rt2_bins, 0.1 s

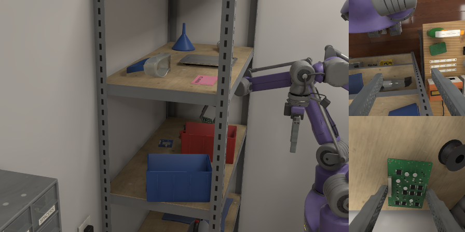R 564 -513 54, 39 -23 -89, 90 29 32, 63. L 151 199 259, 0 0 -100, 0 100 0, 80. Camera 205 1534 796, 24 -91 -33, -96 -26 2

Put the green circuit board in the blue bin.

0 124 141 137 124 119 138 83 128 128 128 128 128 128 0
